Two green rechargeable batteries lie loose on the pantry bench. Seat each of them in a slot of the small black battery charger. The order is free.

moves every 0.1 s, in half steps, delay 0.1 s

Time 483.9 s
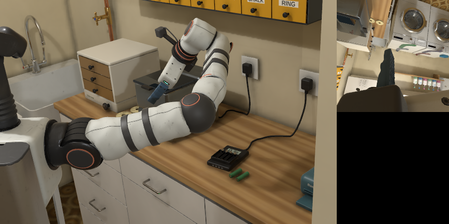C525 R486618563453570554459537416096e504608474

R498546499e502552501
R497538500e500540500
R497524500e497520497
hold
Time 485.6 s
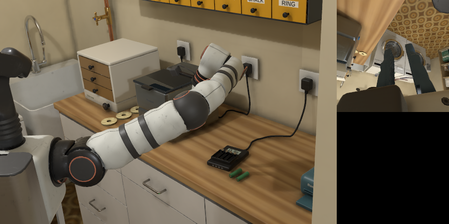C525 R504650560465590525494525403023e500606485

R543560491491478470500
R543558491494478469500
R545556492494478469500
R545556492495476471500
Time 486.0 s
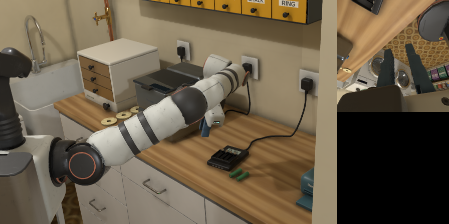C525 R514663558482597515516518403023e500607489

R542556493498476470500
R539556493501476470500
R539554493501476470500
R539554493503476471500
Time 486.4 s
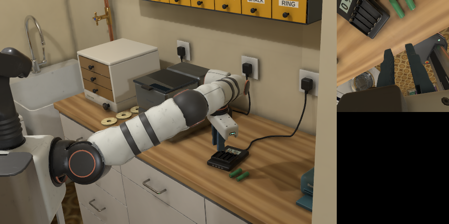C525 R524676557501599512537511408023e501610489

R539554493505476471500
R539554493505474471500
R536550493507476472500
R528542494508480478500
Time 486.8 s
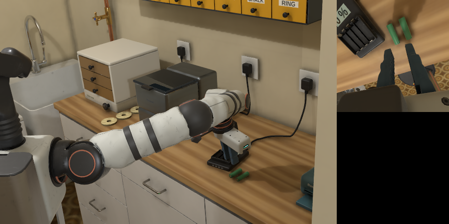C525 R533688555518597516556503417023e504617485

R521530496507484482500
R510516498
R500504500501498496500
hold
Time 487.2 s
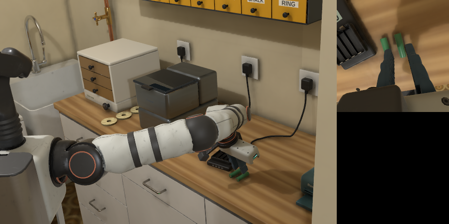C525 R537694554526594522564500423023e505621482

R497498500
hold
hold
hold
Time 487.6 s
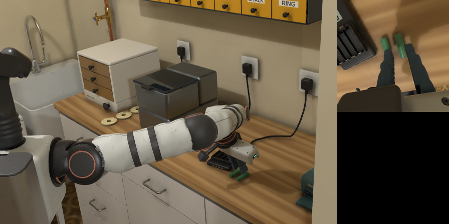C525 R537694555527594521564500423023e505621483

hold
R497498497
hold
R497498497
hold
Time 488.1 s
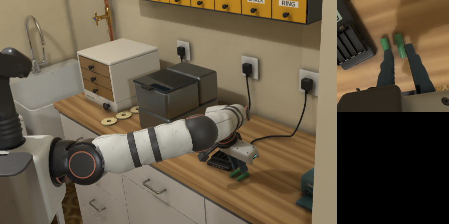C525 R537694554527594522564500423023e505622482

hold
R504504501504500495500
R512508504509500489500
R515512507513500487500
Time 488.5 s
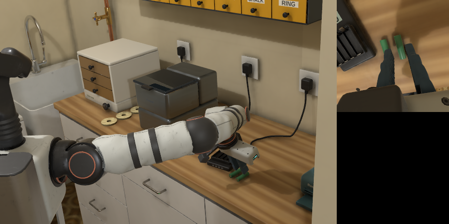C525 R538695555530592524564500423023e506624481

R518516507513500487500
R513522506508500491500e498490512
R508524506e495456532
R502514504e496474525
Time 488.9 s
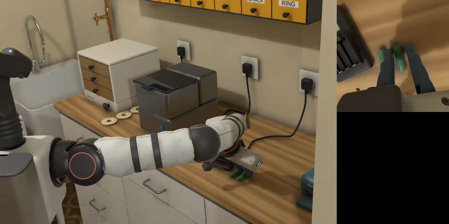C525 R542700556536589530564500423023e505624482

R502504501
R500500497
hold
hold
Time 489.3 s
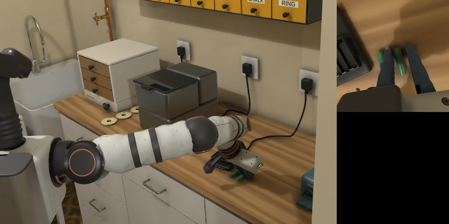C525 R542701556536589530564500423023e505623483

R497498497501500498477
hold
R498500499500500500500
hold
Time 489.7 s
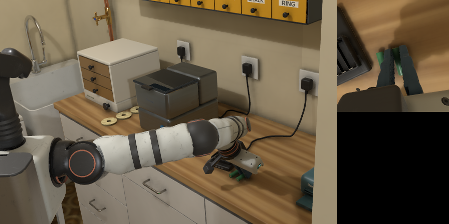C525 R542701556536588530564500423012e505624483

hold
hold
R491476505501498498500
R484454513503496497500
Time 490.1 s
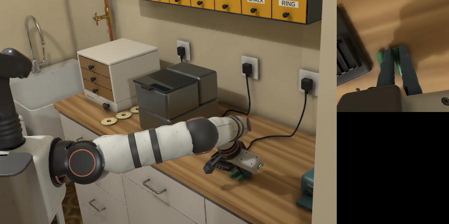C525 R542699557536588530564500423012e506624482

R475450521503494497500
R467456532504492495500
R457470547506490492500
R447486560510486490500
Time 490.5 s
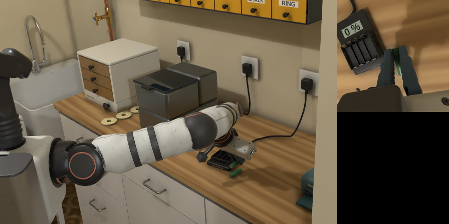C525 R535690564538585535568500427012e504616486

R440496565510484490500
R440498562509484492500
R449500551508486493500
R463500537508490496500
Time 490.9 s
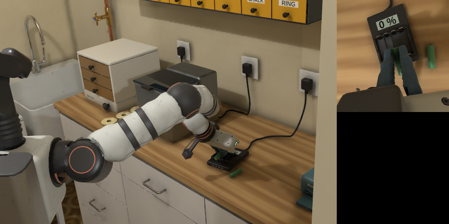C525 R524690578539580545576499435012e496606501

R479498519
R492498504503498500500
hold
hold
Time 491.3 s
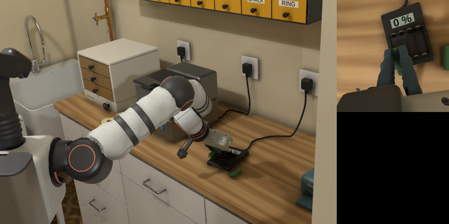C525 R521690580539579548578500437012e494605503

R505496509503500497500
R515496520505500494500
R518500522507500495500
R515504520507500495500
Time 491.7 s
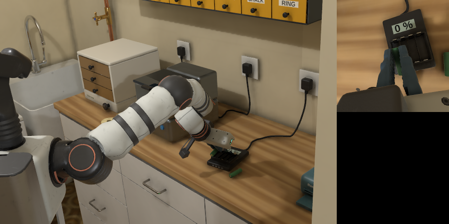C525 R524690584541576550578500437012e493606506

R510506513
R503508505503500497500
R498508499
R495506496
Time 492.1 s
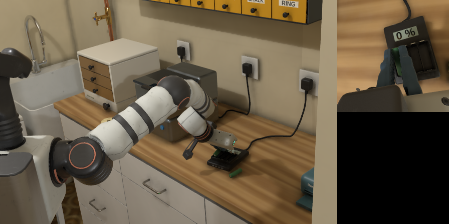C525 R526692586542574552578500437012e492607510

R495504496
hold
R497500497
R497500497500500500511
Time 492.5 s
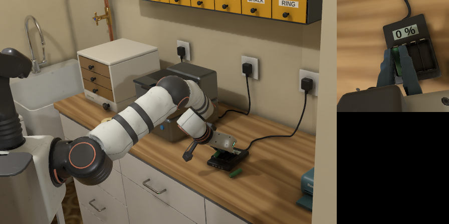C525 R525693586542574552578500437012e491607510

R495500496
hold
hold
hold
hold
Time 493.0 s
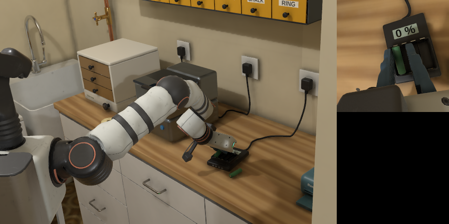C525 R525693586542574552578500437024e491607510

hold
R497488497499500502500
R497476497497500503500
R498476496495500503500
R499484494495500503500
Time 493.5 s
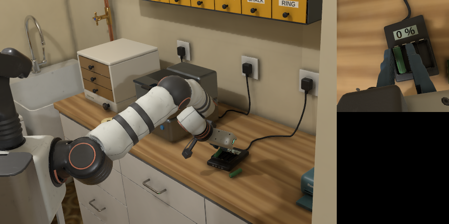C525 R525689585541576550578500437024e493606507

R506492492496500505500
R513498493497500503500
R511502493
R504506498
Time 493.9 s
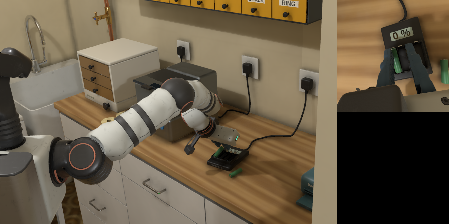C525 R528689584539579548578500437024e495607505

R498516499
R496524499
R497518497
hold
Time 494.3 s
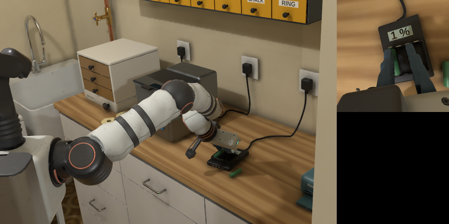C525 R528692584539578549578500437024e494609507

hold
hold
hold
R501486483493502505500
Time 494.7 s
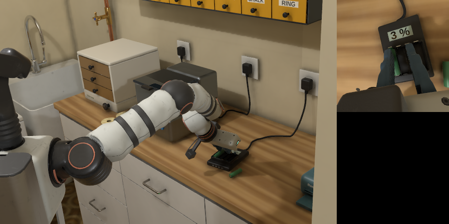C525 R528692584539578549578500437024e494609507

R505470465488506508500
R509472448486512512500
R511488432483516515500
R512506425481518518500
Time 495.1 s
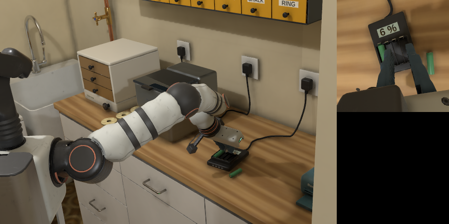C525 R530688574536586537572500431024e499609497

R513518426479516519500
R510522436483514517500
R506522451487512513500
R501512473492506507500
